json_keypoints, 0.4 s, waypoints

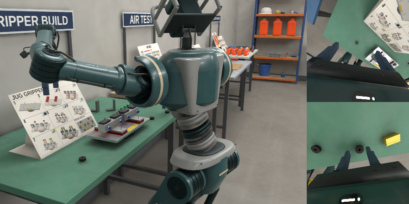R 507 -426 50, 0 2 -100, 32 -95 -2, 48. L 381 383 316, 0 0 -100, 71 -71 0, 110. Base. Camera -687 928 578, 67 -69 -27, -72 -69 0
{"right": {"points": [507.4, -428.4, 169.7, 496.1, -393.6, 50.4, 518.0, -457.9, 49.0]}, "left": {"points": [381.2, 383.2, 435.7, 427.3, 336.8, 316.0, 335.4, 428.7, 315.5]}, "base": [0.0, 0.0, 0.000]}

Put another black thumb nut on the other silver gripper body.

{"right": {"points": [500.2, -434.1, 144.4, 489.1, -399.2, 25.1, 511.2, -464.3, 23.8]}, "left": {"points": [381.1, 383.2, 435.8, 427.2, 336.9, 316.0, 335.3, 428.8, 315.6]}, "base": [0.1, -0.2, 0.000]}
